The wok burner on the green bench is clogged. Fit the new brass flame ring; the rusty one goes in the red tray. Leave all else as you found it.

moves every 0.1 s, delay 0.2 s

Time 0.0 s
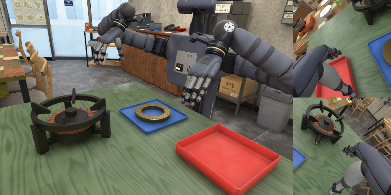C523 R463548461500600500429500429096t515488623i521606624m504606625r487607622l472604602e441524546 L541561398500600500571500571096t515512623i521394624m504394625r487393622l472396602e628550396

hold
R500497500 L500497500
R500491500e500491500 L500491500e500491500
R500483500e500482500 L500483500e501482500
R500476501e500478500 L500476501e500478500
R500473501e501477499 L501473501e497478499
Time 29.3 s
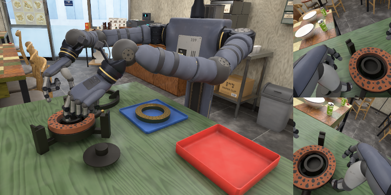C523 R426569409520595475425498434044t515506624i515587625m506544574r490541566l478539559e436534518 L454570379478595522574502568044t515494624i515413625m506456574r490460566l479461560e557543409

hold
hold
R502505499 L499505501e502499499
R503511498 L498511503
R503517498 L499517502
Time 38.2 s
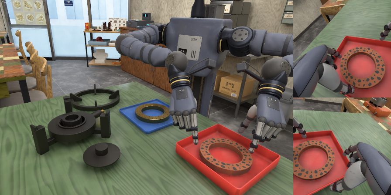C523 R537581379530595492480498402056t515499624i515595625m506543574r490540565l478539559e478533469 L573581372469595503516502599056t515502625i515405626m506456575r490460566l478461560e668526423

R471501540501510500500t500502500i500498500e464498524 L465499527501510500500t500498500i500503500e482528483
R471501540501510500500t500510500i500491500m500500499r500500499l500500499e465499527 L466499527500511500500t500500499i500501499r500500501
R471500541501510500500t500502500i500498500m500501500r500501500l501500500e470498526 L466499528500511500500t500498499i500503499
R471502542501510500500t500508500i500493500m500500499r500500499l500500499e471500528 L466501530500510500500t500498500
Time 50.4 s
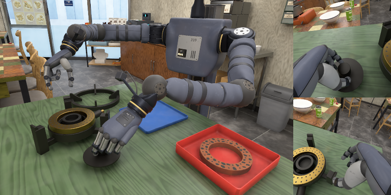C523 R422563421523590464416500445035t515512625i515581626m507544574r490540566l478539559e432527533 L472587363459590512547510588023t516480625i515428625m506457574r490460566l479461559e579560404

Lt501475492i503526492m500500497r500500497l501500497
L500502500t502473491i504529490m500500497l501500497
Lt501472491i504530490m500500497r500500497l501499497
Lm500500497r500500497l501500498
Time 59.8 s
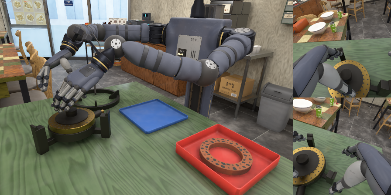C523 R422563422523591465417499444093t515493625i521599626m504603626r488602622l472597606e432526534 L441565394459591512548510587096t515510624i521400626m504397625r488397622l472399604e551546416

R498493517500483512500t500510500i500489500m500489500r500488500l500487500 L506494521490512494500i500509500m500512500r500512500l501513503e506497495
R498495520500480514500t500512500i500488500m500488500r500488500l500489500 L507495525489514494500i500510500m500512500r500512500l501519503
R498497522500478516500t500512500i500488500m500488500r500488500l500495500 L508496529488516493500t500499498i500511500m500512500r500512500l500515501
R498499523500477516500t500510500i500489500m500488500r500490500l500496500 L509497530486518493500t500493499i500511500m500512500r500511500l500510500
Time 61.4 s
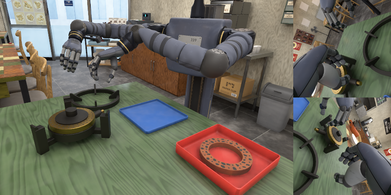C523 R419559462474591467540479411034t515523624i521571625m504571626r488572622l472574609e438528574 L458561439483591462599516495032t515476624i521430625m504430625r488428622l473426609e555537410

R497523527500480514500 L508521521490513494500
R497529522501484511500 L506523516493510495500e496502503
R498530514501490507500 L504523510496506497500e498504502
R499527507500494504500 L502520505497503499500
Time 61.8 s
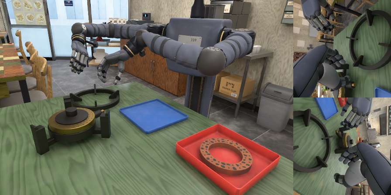C523 R419565474466584458570493429034t515522624i521571625m504572625r488572622l472574609e442528584 L463568449481584449595504470034t515478624i521429625m504429625r488428622l473426609e553536411

R500521504 L502516502
R500515502 L501512501500501500500
R500508500 L500507500
hold
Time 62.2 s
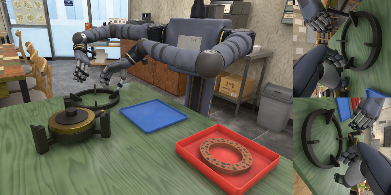C523 R418577479464582455578499437034t515522624i521571625m504572625r488572622l472574609e444529586 L464577452480582446593500465034t515478624i521429625m504429625r488428622l473426609e553539412

hold
hold
hold
R500507500 L501506500
R501514500 L501514500
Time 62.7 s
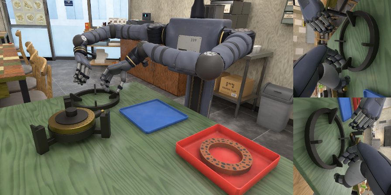C523 R418579479464582455577499437034t515522624i521571625m504572625r488572622l472574609e443529586 L464579452479582446593500464034t515478624i521429625m504429625r488428622l473426609e553540412

R501520500 L500520500
R500523501 L500523500
R500523501 L500523501
R501520500t500504500i500496500m500496500r500496500l500496500 L500520500t500496500i500503500m500504500r500504500l500504500
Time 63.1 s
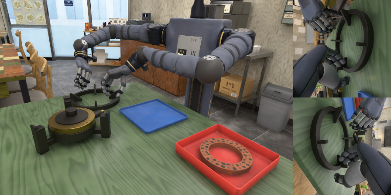C523 R418586479464582455577499437034t515522624i521571625m504572625r488572622l472574609e443530585 L464585452479582446593500464034t515478624i521429625m504429625r488428622l473426609e553543412

R500515500t500511500i500489500m500488500r500488500l500488500 L501516500t500489500i500511500m500512500r500512500l500512500
R500511500t500511500i500489500 L501511500t500489500i500511500m500511500
R501506500t500506499i500497499m500498499r500494500l500495500 L500506500t500493498i500503499m500501499r500505500l500505500
Rt501515495i499493497m500497498r500496500l501497500 Lt501485495i500506497m500502498r500503500l500503500
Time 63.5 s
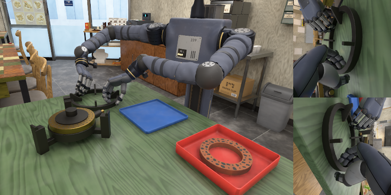C523 R418594479464582455577499437021t515529624i521565625m504565626r488565622l472566609e443531584 L464593452479582446593500464021t515472624i521435625m504436625r488435622l472433610e554548413

Rt503524490i499489496m500495497r500498500 Lt502480492i500509496m501504497
Rt503526489i500488496m500493497 Lt502484495i500507498m500504499
Ri500491497l500499500 Lt502482493i500506498m500505498
Rt504525489i500490496m501492497r500499500l500499500 Lt503479492i499507498m500506498
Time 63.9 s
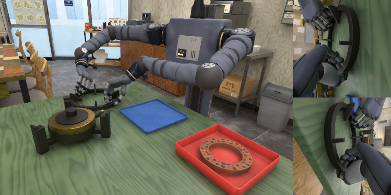C523 R418595479464582455577499437010t515535623i520558624m504562624r488559622l473561609e442531584 L464595452480582446593500464010t515465623i521441623m504437624r488440622l472438610e554549413

Rm501491497r500498500l500498500 Lt503477490i499509497m501507498
hold
Lt503475489i500511496m500509497r500502500l500502500
hold
R501499499 L499499501
R501495499 L499494501
R502489499 L499488500
R502480499 L499479501e497486498
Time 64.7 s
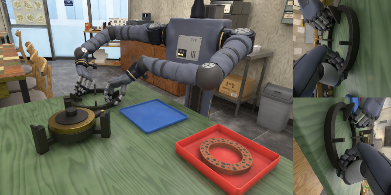C523 R418594479464582455577499437010t515536623i521558624m504562625r488557622l473559609e442531584 L465594452480582446593500464010t515464623i521442624m504438625r488442622l472441609e554549413

R502471500 L500471502e496482498
R502463500t502526489i499488496m500490496r500499500l500499500 L501462503e496480498
R503457499 L501457501e497477497
R502453493 L500453495e499475496
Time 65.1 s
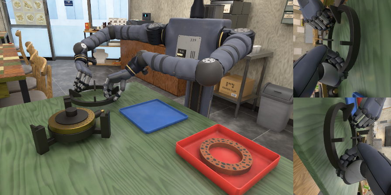C523 R418587479465582456578499437010t516536623i521558624m504562625r488557622l473559609e443530585 L464587452480582447593499464010t515464623i521442624m504437625r488442622l472441609e554545412

R502452487 L500452488e503474494
R503455476 L501455477e509475491
R504462467500501501500e487497471 L501462467500501501500e516481487
R504472458e485496463 L501473458e520487487
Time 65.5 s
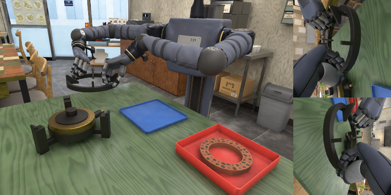C523 R418569475465582456578499437010t516536623i521558624m504562625r488556622l473558609e442529584 L464569448480582446593499464010t516464623i521442624m504437625r488442622l472441609e554536410

R505481453499502501500e486498458 L502482453500501501500e522492487
R505490452e488500456 L502490452t503474489i499512496m501511496r500502500l500501500e523498488
R505493452e491499455 L502493452500501501500e520500490
R505494452499502500500e493498454 L502495452e518500492
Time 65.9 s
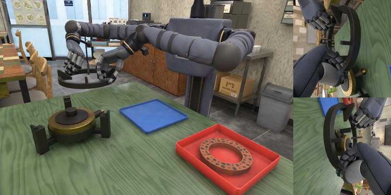C523 R418561457463583457577500436010t516536623i521558624m504562625r488556622l473558609e436528569 L464561429479582447593500462010t516464623i521442624m504437625r488442622l472441609e562530404

R505493451e496498454 L502495452499501500500e514499494
R505493452e499498454 L503496453e513499495
R505494455498501501500e502498456 L503496456500501501500e510500496
R505494459498502501500e503499460 L502497460e506502498
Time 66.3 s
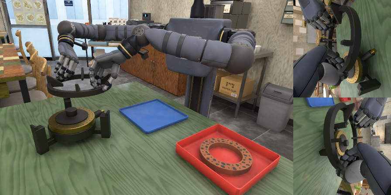C523 R418561436463583458576500434010t516536623i521558624m504562625r488556622l473558609e432528549 L463560407478582447592499461009t516464623i521442624m504438625r488444622l472442609e570530400

R505494464e505498464 L502497465e503502499
R504495469e505499468 L502498471e502502500
R504496473499501501500e506498473 L502499475499501500500
R504497478e506499477 L502500480
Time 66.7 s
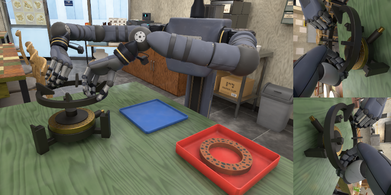C523 R418562419462583458575500433009t516536623i521558624m504562625r488556622l473558609e432528532 L463561389477582448592500460009t516464623i521442624m505438625r488444622l472442609e573531399

R503499483e505500481 L502501485
R503499489 L501501491500500501500
R503499495 L501502497
R503498499 L501500501
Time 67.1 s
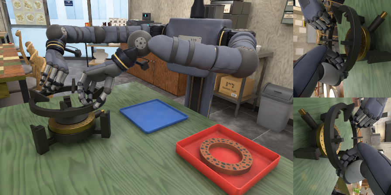C523 R418564409462583458574500433010t516536623i521558624m504562625r488556622l473558609e435528521 L462563380477582448591499459009t516464623i521442624m505438625r488444622l472442609e573533399

R502495500
hold
hold
R503498502 L502500504
R503502503 L502504505e501499499
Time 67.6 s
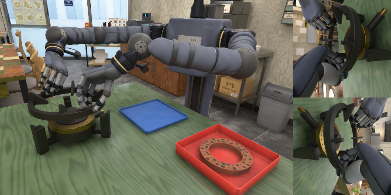C523 R418565408462582458574500433010t516536623i521558624m504562625r488556622l473558609e435529519 L462564379476582448591500458009t516464623i521442624m505438625r488444622l472442609e573534399

R503506502t501526489m500489496 L501508504
R503508501 L501509503
R503508501 L501510503
R503506501 L501507503
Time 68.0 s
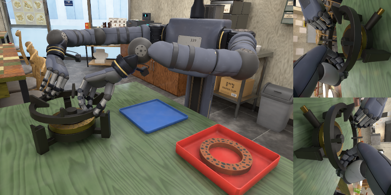C523 R418568409462582458574500433010t515535623i521558624m504562625r488556622l473558609e435531520 L462568379476582448591500458009t516464623i521442624m505438625r488444622l472442609e573534399

R502503501 L501505503
R503501502 L501503503
hold
R503498501
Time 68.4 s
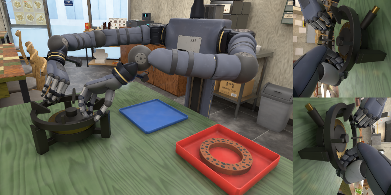C523 R418573409462582458574500433010t515535624i521558624m503562625r488556622l473558609e435533520 L462573379476582448591500458009t516464623i521442624m505438625r488444622l472442609e574537399

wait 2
R502500500t501514495i500494498m501495498 L501500502t501487495i500506498m500506498
R502501500t501500500i500499500m500499500 L501501502t500499500i500501500m500501500
Rt500499500i500502500m500502500r500502500l500502500 Lt500501500i500498500m500498500r500498500l500498500
Rt500498500i500503500m499503500r500503500l500503500 Lt500502500i500497500m500497500r500497500l500497500
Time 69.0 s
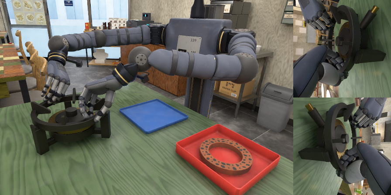C523 R418573409461582457574500433010t515535624i521558624m504562625r488556622l473558609e435534520 L463573380476582448591500458010t516464623i521441624m504438626r488444622l472442609e574538399

Rt500498500i500504500m500504500r500505500l500505500 Lt501503500i500496500m500496500r500495500l500495500
Rt500492500i500509501m500507500r500512500l500508500 Lt500508500i500492501m500493500r500489500l501492500
Rt501491500i500507501m501505500r500509500l501508500 Lt500509500m500496499r500489500l500492500
R500499501t501493500i500506501r500507500l500508500 L500499500t499506500l500492500
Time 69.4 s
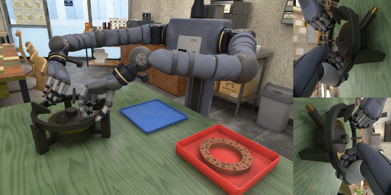C523 R418573409461582457574500433018t514531624i521561624m503565626r488560622l473562609e435534520 L463573380476582448591500458017t516468624i521438625m504434626r488440622l472438609e574538399

R500493501t500498500r500503500 L500494500i500498500
R499486500t500498500i500504500m500503500r500504500l499506500e500490501 L500486500t500504501i500496500m500497501r500496500l500494500
R500479500t500490500i500512500m500511500r500511500l500512500 L501478500t500512501i500487500m500488501r500489500l500488500
R501473501t500486500i500515500m500514500r500512500l500514500 L501473501t500515500i500485500m500485500r500488500l500486500
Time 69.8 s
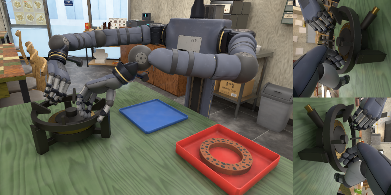C523 R418571409461582457574500433031t515523624i521568625m504569626r488570622l473571609e435533520 L463571380476582448591500459029t515476624i521432625m504431625r488431622l472429610e574537399

R502467503r500512500 L502469502r500488500
R503464505 L503464505l501495499
R506466510m500502500l500502500 L506466510t500502500
R509471514 L509471513l500499500
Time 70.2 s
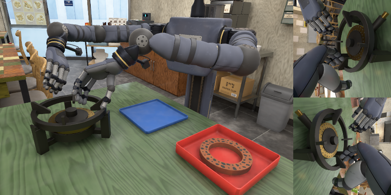C523 R419559410461582457574500433058t515511624i521583625m504583626r488583622l472586609e435528520 L463559380476582448591500459058t515490624i521417625m504416625r488417622l472414610e573532399

R510478514e497486514 L510477514
R509483513e497489513 L510483513e509488498
R507488511 L508489511e508490498
R505492509 L506492508e504495499
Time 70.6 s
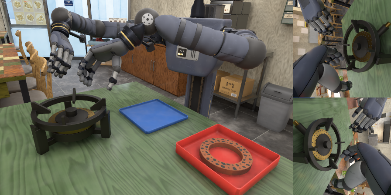C523 R423547415461582457574500433060t515509624i521584625m504584626r488585622l472587610e434522525 L467547386476582448591500459060t515491624i521416625m504415625r488415622l472413609e576526398

R503496505 L503496505
hold
hold
hold
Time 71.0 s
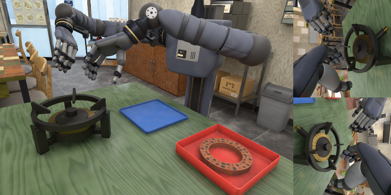C523 R425544418461582458574500433060t515509624i521584625m504584626r488585622l472587610e433521529 L469544389476582448591500459060t515491624i521416625m504415625r488415622l472413609e578523397

hold
hold
hold
hold
